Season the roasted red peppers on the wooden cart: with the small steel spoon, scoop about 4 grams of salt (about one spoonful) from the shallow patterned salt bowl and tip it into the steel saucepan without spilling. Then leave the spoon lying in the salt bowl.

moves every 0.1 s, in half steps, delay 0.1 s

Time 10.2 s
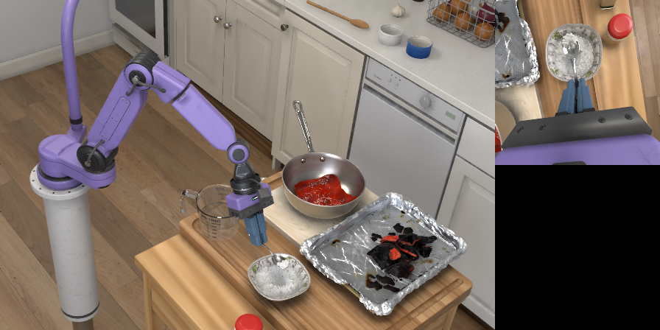C539 R528801545527589463421499439008e461711584

R499500502489500491500
hold
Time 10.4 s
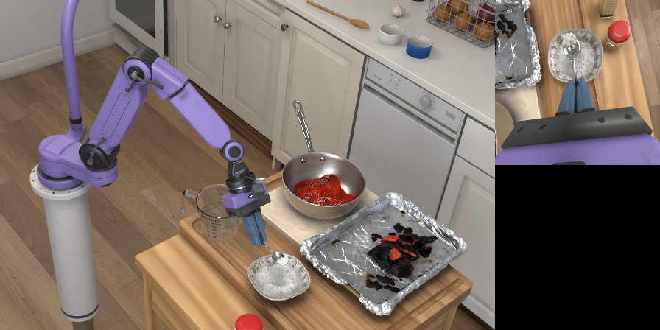C539 R528801546533584457421500439008e460710587

hold
hold
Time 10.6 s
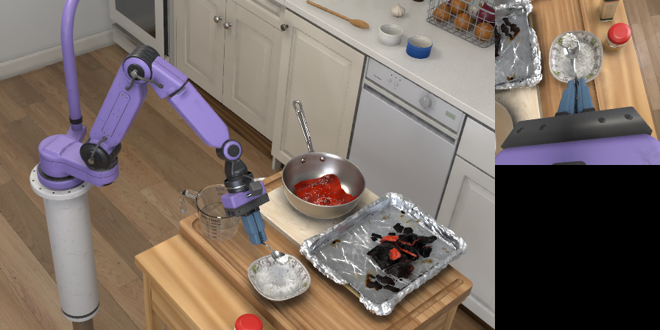C539 R528801546534583456421500439008e460710587

hold
hold
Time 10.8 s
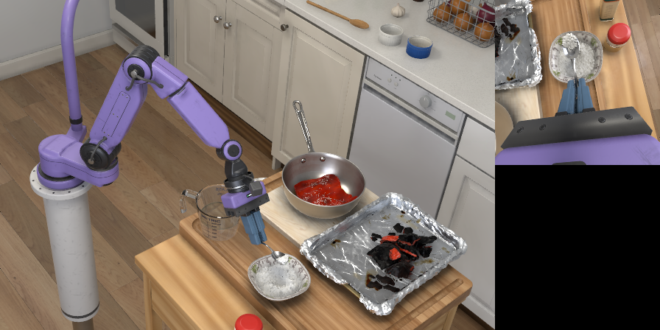C539 R528801546534583456421500439008e460710587

R505496509500502500500
R511494522
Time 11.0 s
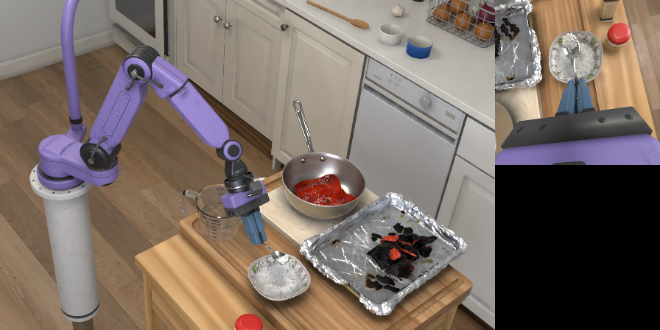C539 R528801546534583456421500439008e460710587

R520488539503504503500
R527484553505508504500
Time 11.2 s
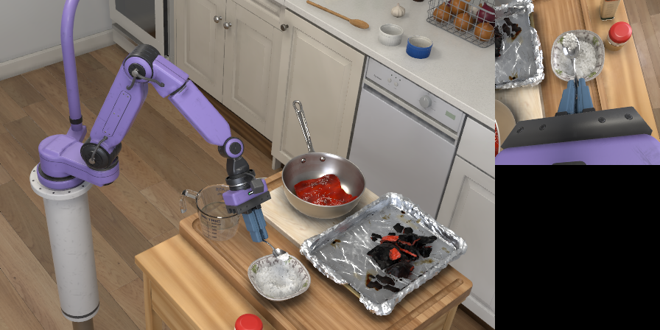C539 R529800548534583456420500440008e460710589

R534482566505510504500
R537482574505510504500
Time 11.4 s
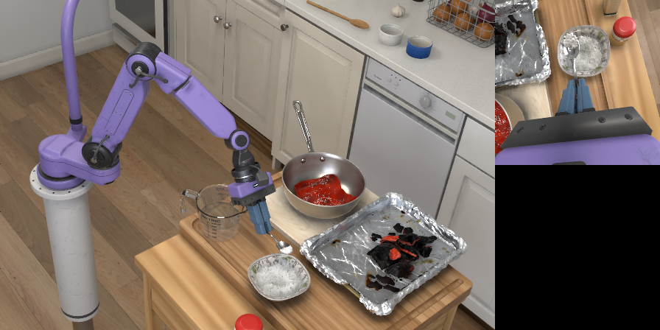C539 R532798554531584456418500442008e462710592

R542484581505510504500
R546488586506510502500
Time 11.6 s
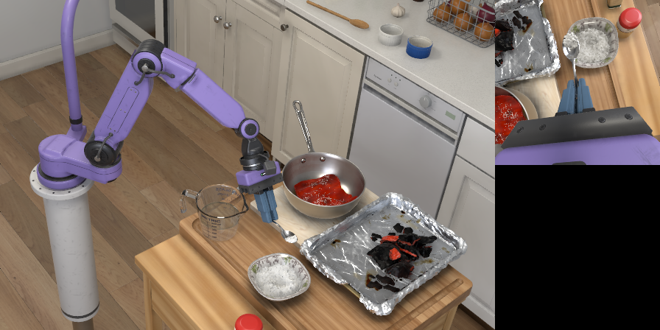C539 R536796562528586456416500445008e464710596

R546492589504510501500
R547496590500512500500
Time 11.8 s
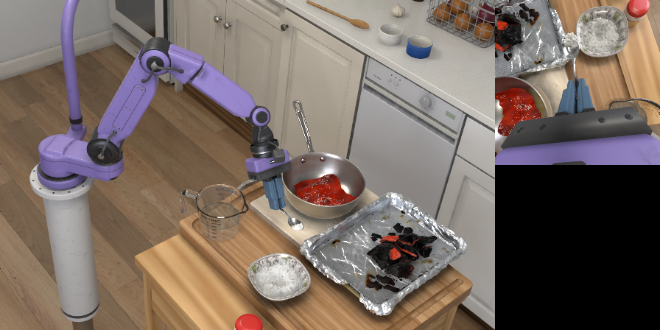C539 R541795572525587457414500449008e468712601

R548498593500512500500
R548500593500512500500
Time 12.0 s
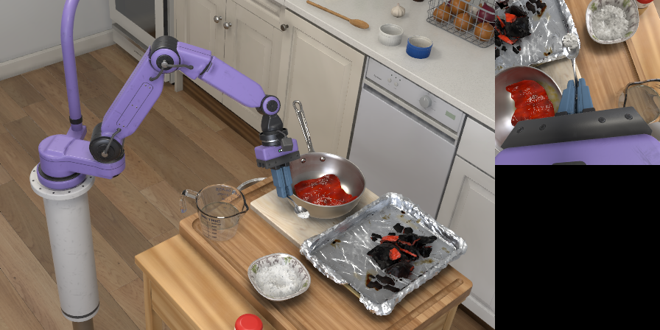C539 R546794582523587456412500453008e473714606

R547500590500510500500
R547498590500510500500
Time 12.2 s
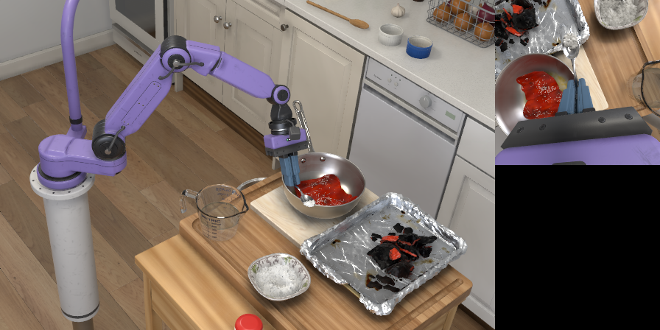C539 R551794593521587455410500457008e478717612

R547498590501512498500
R546498586501512498500
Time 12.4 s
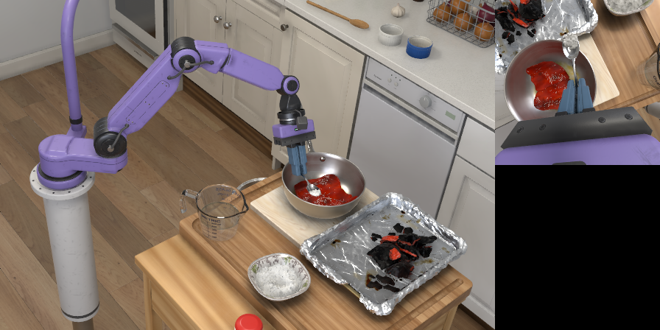C539 R557794606518587454407500462008e485724622

R539494573508508499500
R533488558518506497500
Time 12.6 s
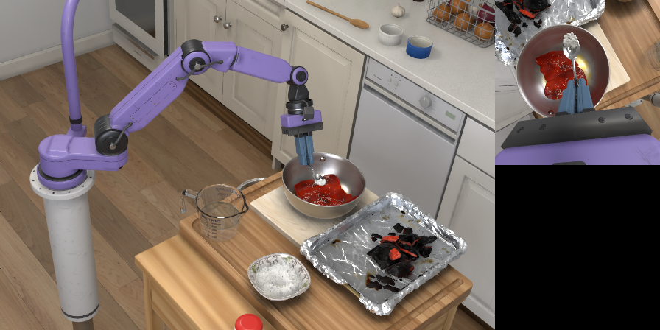C539 R561794613517587454406500466008e488727625

R524480537532504495500
R512474520543502494500
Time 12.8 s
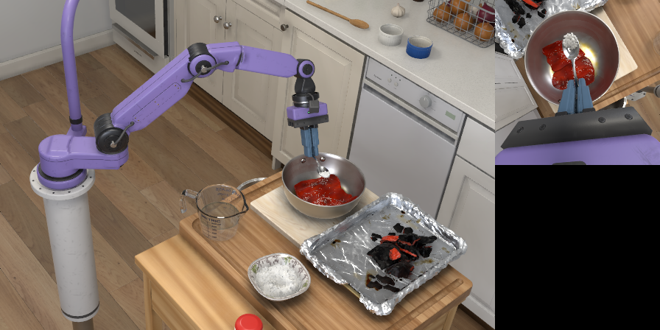C539 R565793620516590460405503468008e491730627

R504468501550502492500
R500466490555500493500
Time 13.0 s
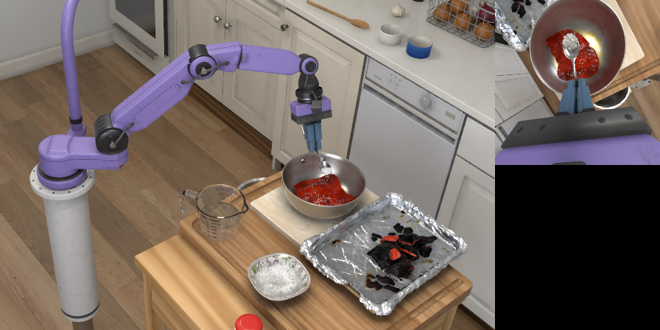C539 R566790623517595475405509470008e490729624

R497466485558498493500
R498468483558498493500
